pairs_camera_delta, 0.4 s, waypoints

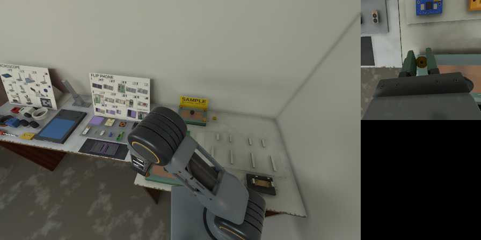R -152 191 769, 3 3 100, 100 3 -3, 24. Base. Camera 1583, 0 -64 -77

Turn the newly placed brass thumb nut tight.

position x=+0 y=+0 z=+0 rotation rx=+0.0 ry=+0.1 rz=-0.2 grip=+18 | base forward=+0 left=+0 turn_left=+0.0
